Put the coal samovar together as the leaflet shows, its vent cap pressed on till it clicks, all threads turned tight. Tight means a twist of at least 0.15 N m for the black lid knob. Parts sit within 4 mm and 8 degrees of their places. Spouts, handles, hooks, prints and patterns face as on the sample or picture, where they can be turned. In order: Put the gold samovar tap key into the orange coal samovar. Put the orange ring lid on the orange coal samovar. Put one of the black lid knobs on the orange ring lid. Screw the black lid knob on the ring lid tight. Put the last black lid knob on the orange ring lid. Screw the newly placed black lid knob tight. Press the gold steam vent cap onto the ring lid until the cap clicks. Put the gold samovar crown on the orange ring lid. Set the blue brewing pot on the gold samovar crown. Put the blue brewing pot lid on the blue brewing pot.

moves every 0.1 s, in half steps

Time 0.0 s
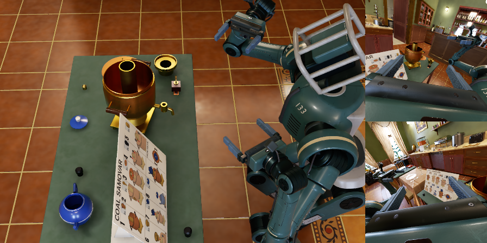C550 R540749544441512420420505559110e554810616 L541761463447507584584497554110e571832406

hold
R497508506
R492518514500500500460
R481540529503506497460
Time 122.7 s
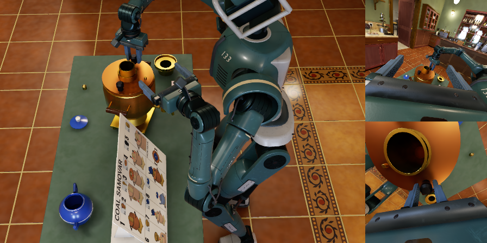C550 R453800581500600500405500530033e491747646 L481727486443507582582497557110e513798431

R500502500500384500500
R500500500500382500500
R500500500500382497500
R500500500500382497500
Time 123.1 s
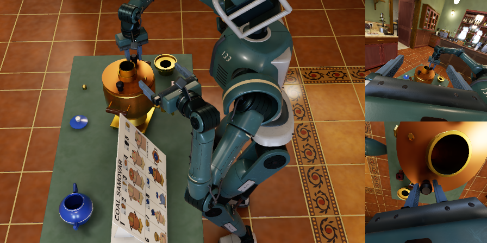C550 R453800581500600500414500449033e490748646 L481727486443507582582497557110e513798431

R501500499499384499500
R500500500500384500500e500502500
R500500500500384500500
R500500500500382500500
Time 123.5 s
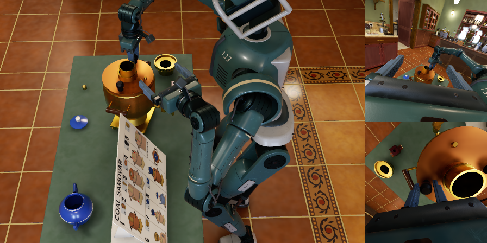C550 R453800581500600500479500402033e490750646 L481727486443507582582497557110e513798431

R500500500499382499500
R500500500499384499500
R500500500500388500500e500500500
R500500500500414500500
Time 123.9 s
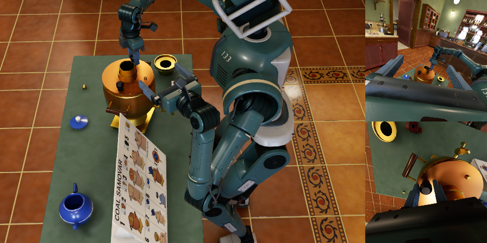C550 R453800581500600500556500417033e490751646 L481727486443507582582497557110e513798431

R500500500500444500500
R500500500500474500500
hold
hold
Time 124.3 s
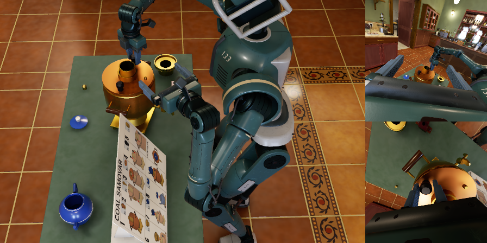C550 R453800581500600500570500428033e490751646 L481727486443507582582497557110e513798431

R500500500500500500488
hold
hold
hold
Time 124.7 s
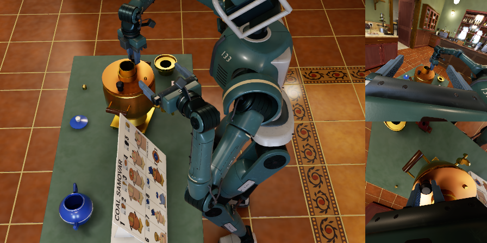C550 R453800581500600500570500428027e490751646 L481727486443507582582497557110e513798431

R500500500500508500500
R500500500500546500494
R500500500500590500500
R500500500500612500500
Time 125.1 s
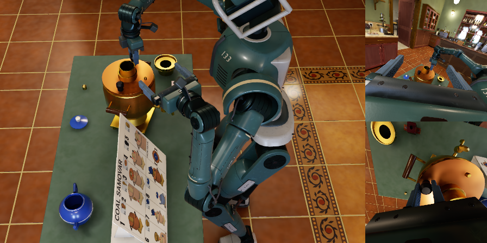C550 R453800581500600500535500406027e490751646 L481727486443507582582497557110e513798431

R500500500500616500500
R500500500500616500500e501486499
R500500500501616501500
R500500500501618501500
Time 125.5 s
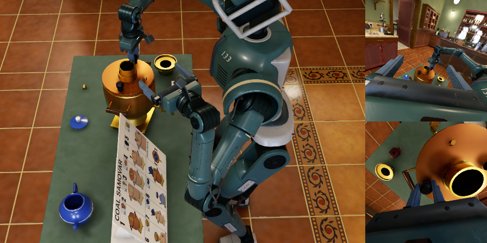C550 R454800581500600500454500411027e490749646 L481727486443507582582497557110e513798431

R500500500501618501500
R499500501501618501500
R499500501501616501500
R499500501503618500500e501486499
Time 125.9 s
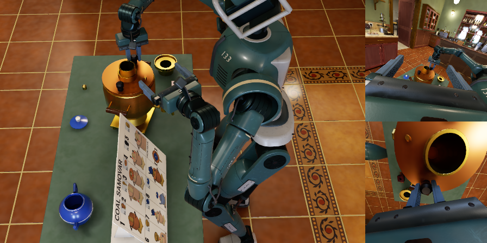C550 R453800581500600499406500465027e491749646 L481727486443507582582497557110e513798431

R500500500503616500500
R500500500503618500500
R500500500503616500500
R500500500503616500500
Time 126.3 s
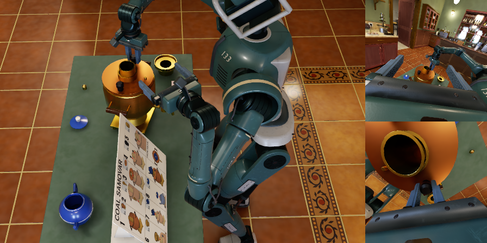C550 R453800581500600499416500554027e491747646 L481727486443507582582497557110e513798431

R501500501501616501500e503486500
R501502501501618501500
R500500500503616500500
R500500500503616500500
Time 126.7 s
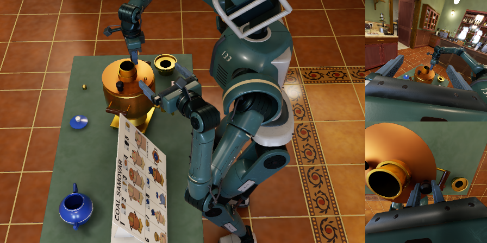C550 R453800581500600499474501597027e491745646 L481727486443507582582497557110e513798431

R500500500503616500500e501484496
R500500500503618500500
R500500500503618500500
R500502500503618500500
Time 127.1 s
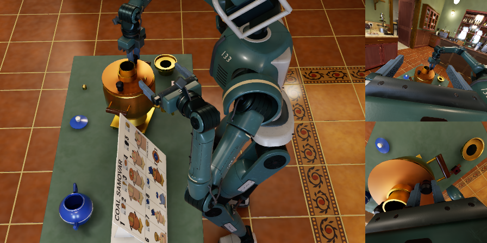C550 R453800581500600499554501584027e492742646 L481727486443507582582497557110e513798431

R500502500503616500500
R500500500503616500500e501482496
R500500500501612499500
R500500500501586499500
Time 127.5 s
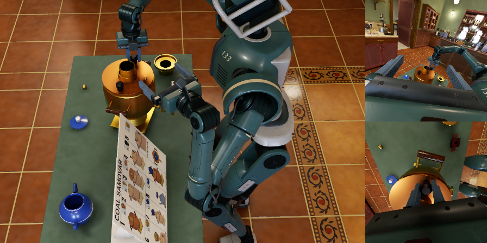C550 R453800581499600499600501510027e492740645 L481727486443507582582497557110e513798431

R501500501501556499500
R500500503501526499500
R500500503501510499500
R500500500
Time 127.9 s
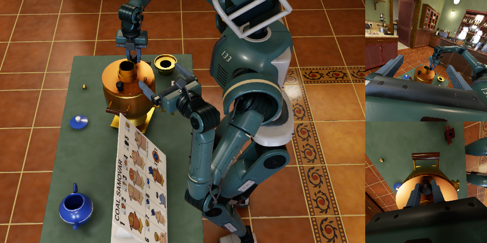C550 R453800581499600499600500492027e492739645 L481727486443507582582497557110e513798431

R500500500
R500500500501498499510
R500500500501498499506
R500500500501500499500
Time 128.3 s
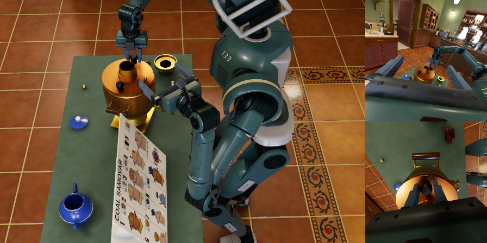C550 R453800581500600500600500492033e492739645 L481727486443507582582497557110e513798431

hold
R500500500500492500500
R500500500500454500500
R500500500500412500500
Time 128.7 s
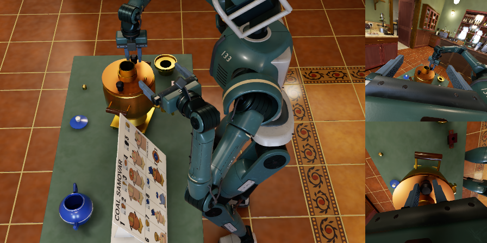C550 R453800581500600500599500513033e492740645 L481727486443507582582497557110e513798431

R500500500500388500500
R500500500499384499500e500508503
R500502500500384497500
R500500500500384500500
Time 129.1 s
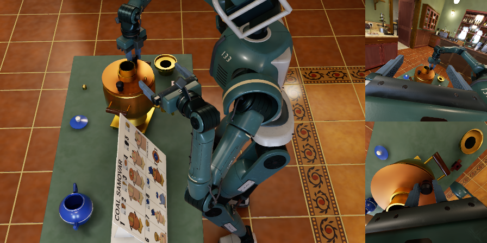C550 R453800581501600500557500582033e491742645 L481727486443507582582497557110e513798431

R500500500500382500500
R500500500500382500500
R500500500499384499500e500506503
R500500500499384499500
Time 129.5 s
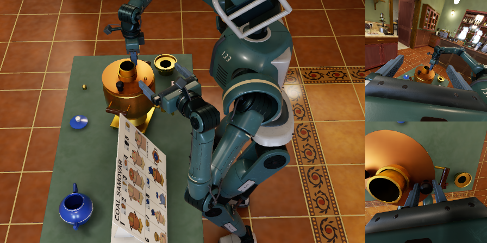C550 R453800581500600500478500598033e491744646 L481727486443507582582497557110e513798431

R500500500500384500500
R500500500500382500500
R500500500499384499500
R500500500499384499500e499504499
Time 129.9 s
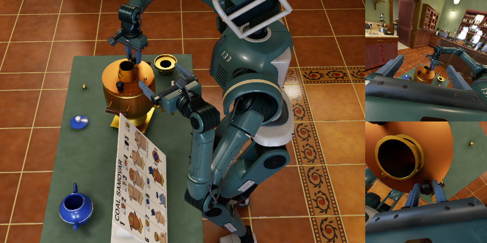C550 R453800581500600500413500549033e491747646 L481727486443507582582497557110e513798431

R500500500500384500500
R500500500500382500500
R500500500500384500500
R500500500499384499500
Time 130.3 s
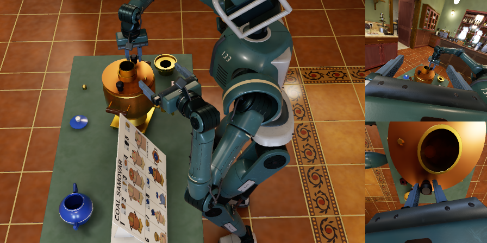C550 R453800581500600500405499469033e491748646 L481727486443507582582497557110e513798431

R500500500500384497500
R500500500500384500500e499504499
R500500500500382500500
R500500500500382500500
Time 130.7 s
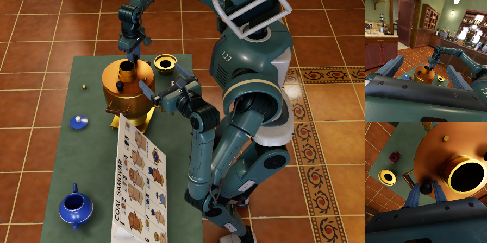C550 R453800581500600500460500408033e490750646 L481727486443507582582497557110e513798431

R500500500499384499500
R500500500499384499500e499504499
R500500500500384500500
R500500500500388500500
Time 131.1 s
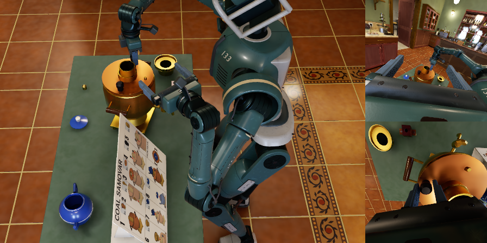C550 R453800581500600500540500408033e490751646 L481727486443507582582497557110e513798431

R500502500501414499500
R500500500500444500500
R500500500500472500500
hold
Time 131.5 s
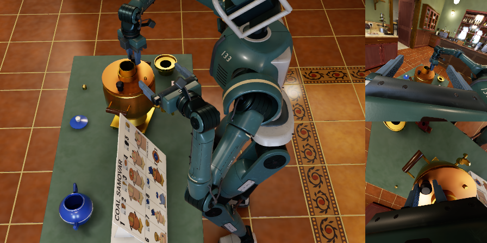C550 R453800581500600500570500428033e490752646 L481727486443507582582497557110e513798431

hold
R500500500500502500484
hold
R500500500500500500500
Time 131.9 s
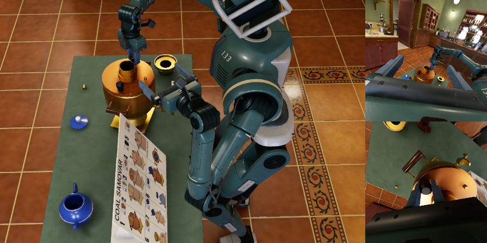C550 R453800581500600500569500428026e490752646 L481727486443507582582497557110e513798431

hold
R500500500500508500500
R500500500500546500500
R500500500500586500500e500490497
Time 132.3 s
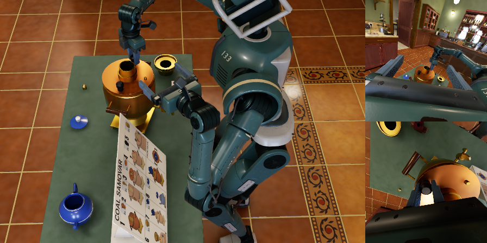C550 R453800581500600500560500420026e490752646 L481727486443507582582497557110e513798431

R500500500501608501500
R500500500501614501500
R500500500501616501500
R500500500501616501500e500490497
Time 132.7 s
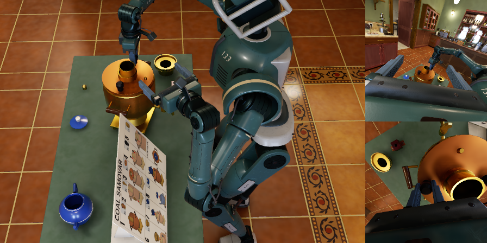C550 R454800581500600499475499403026e490751646 L481727486443507582582497557110e513798431

R500500500501614501500
R500500500501614501500
R500500500503614500500
R500500500503614500500e500486497
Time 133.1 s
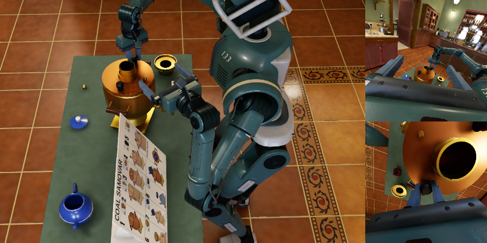C550 R453800581500600499418500443026e490750646 L481727486443507582582497557110e513798431

R500500500503614500500
R499500501503616500500
R500500500503616500500
R500500500503614500500
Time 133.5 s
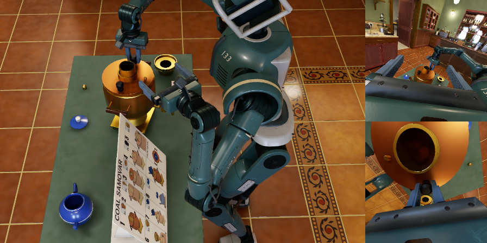C550 R453800581500600499405500531026e491748646 L481727486443507582582497557110e513798431

R501500501503614500500e500486494
R501500501503614500500
R500500500501614499500
R500500500501616499500
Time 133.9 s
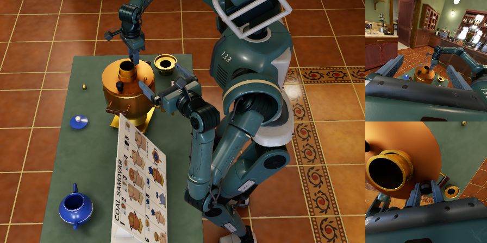C550 R453800581499600499458500591026e491746646 L481727486443507582582497557110e513798431

R500502500501616499500
R500502500501614499500e500484494
R500502500501616499500
R500502500501616499500
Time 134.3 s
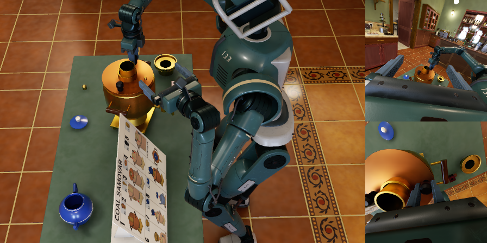C550 R453801581499600500538501593026e491743646 L481727486443507582582497557110e513798431

R500504500501614499500
R500504500500612500500
R500504500500602500500
R500506500500590500500e501486496
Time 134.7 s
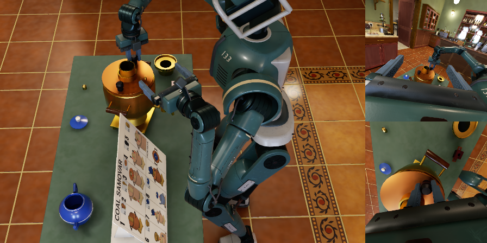C550 R453801581500600500591500542026e492742646 L481727486443507582582497557110e513798431

R500506500500570500500
R500506500500550500500
R499506501500530500500
hold
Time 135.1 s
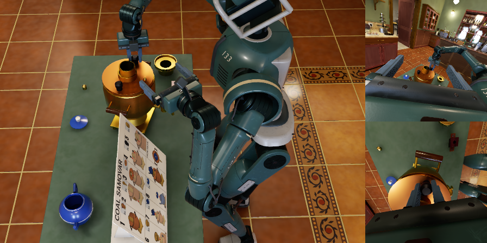C550 R454801581500600500599500515026e492740645 L482727486443507582582497557110e513798431

hold
hold
R493506502500518500500
R493506502500528500500
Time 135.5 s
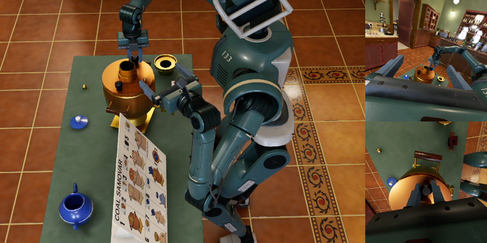C550 R455801581501600500600499510026e492740645 L482727486443507582582497557110e513798431

R490506502501524501500
hold
hold
R489504500500508503500
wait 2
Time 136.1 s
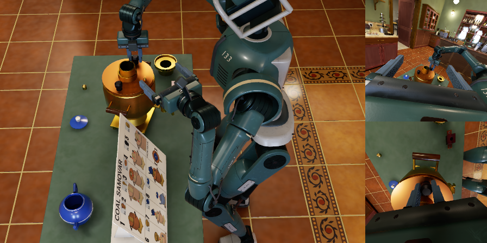C550 R455801581501600500600499504026e492740645 L482727486443507582582497557110e513798431

R489504500500526503500
R489504500500540503500
R490506499500534503500
hold
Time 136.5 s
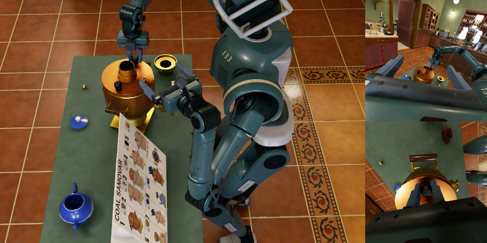C550 R455801581501600500599499487027e492739645 L482727486443507582582497557110e513798431

hold
hold
R490502499
R490500499500506500510
R490500499500506500508
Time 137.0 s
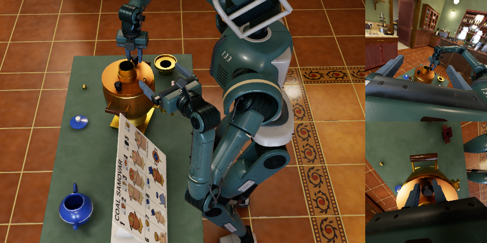C550 R454801581501600500599499486036e492739645 L481727486443507582582497557110e513798431

hold
R499500499500502503500
R499500499500494503500
R500500500500458500500
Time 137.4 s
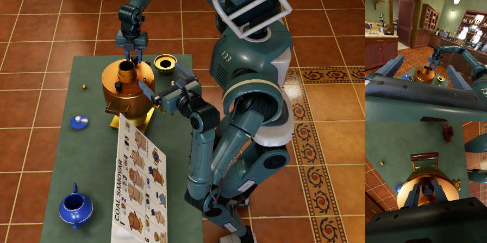C550 R453801581500600500599500489034e492739645 L481727486443507582582497557110e513798431

R500498500500420500500
R499498501499400499500
R500500500499396499500
R500500500500394500500
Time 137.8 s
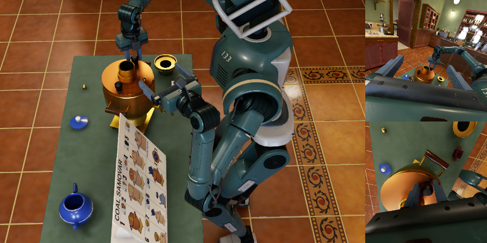C550 R453800581500600500588500548034e492742646 L481727486443507582582497557110e513798431

R500500500500394500500e499502499
R500498500500394500500
R500498500500398500500
R500500500500420500500
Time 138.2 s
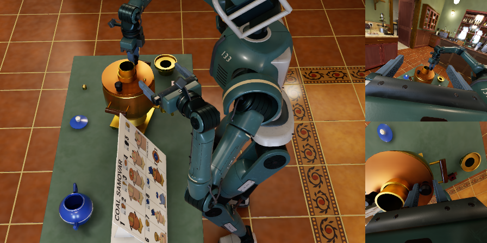C550 R453800581500600500524500597034e491743646 L481727486443507582582497557110e513798431

R500500500500448500500
R500500500500474500500
hold
hold
